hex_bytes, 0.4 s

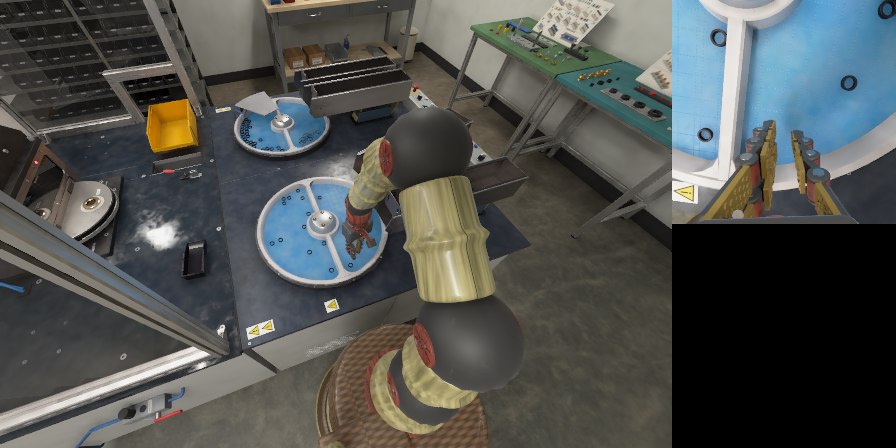R 71 851 484, 1 100 -1, 85 0 52, 17. Base. Camera 899, 0 81 58, 100 0 0

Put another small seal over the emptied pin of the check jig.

7FC7FC85C800800800CB0800800800
